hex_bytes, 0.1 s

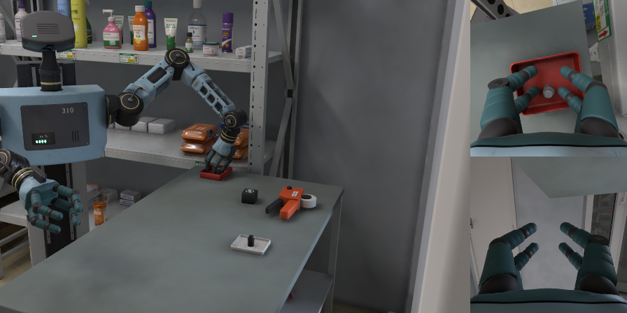R -352 442 989, 76 34 -56, 59 0 80, 33, tips 18 -25 131, 19 25 131, -19 25 131, -19 -25 131. L -60 587 1802, -32 92 22, 56 0 83, 32, tips 19 24 131, 19 -24 131, -19 -24 130, -19 24 130. Base. Camera 1436, 1 29 96, 100 -2 0

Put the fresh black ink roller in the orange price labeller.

800800800800800800B358008008008008008008008008008008008008277FA7877FC80380DB6880080080080080080080080080080080480E800800800
